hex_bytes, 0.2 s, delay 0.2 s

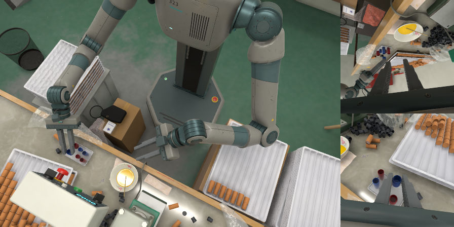R -442 1055 206, 0 67 -74, -100 0 0, 24. L -115 937 175, -79 59 -18, 22 0 -97, 32. Base. Camera 1136, 1 94 34, 100 -1 0

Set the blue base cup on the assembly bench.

8795F78AE8CF7FA736DB7800800800800800800C05800800800
